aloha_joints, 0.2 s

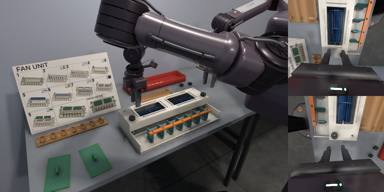R joints 114 34 -116 120 -69 11 83, 396 -112 140, 0 0 -100, 100 0 0, 34. L joints 119 51 -127 106 -72 14 -138, 469 277 142, 0 -1 -100, -99 17 0, 34. Torso joints 704. Base. Camera -91 663 569, 68 -52 -51, -60 -80 1
[2.085, 0.882, -2.216, 1.843, -1.262, 0.245, -2.415, 0.31, 1.997, 0.592, -2.031, 2.094, -1.208, 0.197, 1.457, 0.31, 0.704, 0.000, 0.000, 0.000]

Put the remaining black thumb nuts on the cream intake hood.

[2.085, 0.877, -2.214, 1.843, -1.264, 0.245, -2.412, 0.31, 1.997, 0.598, -2.032, 2.096, -1.207, 0.197, 1.455, 0.31, 0.704, 0.018, -0.023, -0.096]
